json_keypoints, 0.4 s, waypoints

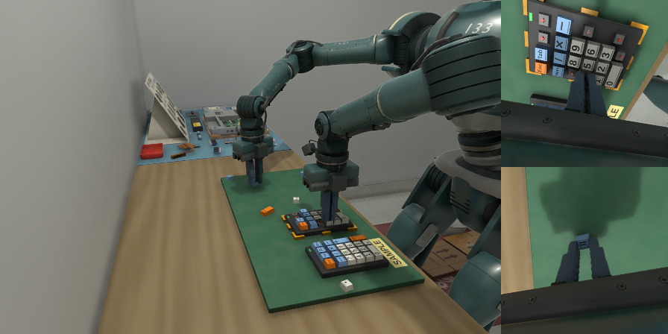R 501 -224 50, -2 5 -100, -91 -42 0, 16. L 390 19 53, 0 0 -100, -100 1 0, 4. Base. Camera 709 652 447, -20 -91 -37, -97 23 -3
{"right": {"points": [503.2, -229.5, 169.6, 516.7, -216.5, 49.7, 484.3, -231.4, 49.8]}, "left": {"points": [389.4, 18.0, 172.6, 377.7, 18.6, 52.6, 401.6, 18.4, 52.7]}, "base": [0.0, 0.0, 0.000]}

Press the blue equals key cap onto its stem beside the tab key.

{"right": {"points": [503.4, -228.6, 174.5, 514.7, -216.7, 54.7, 486.7, -229.5, 54.7]}, "left": {"points": [389.5, 18.0, 164.4, 376.2, 18.8, 44.3, 403.2, 18.5, 44.4]}, "base": [0.1, 0.0, 0.000]}
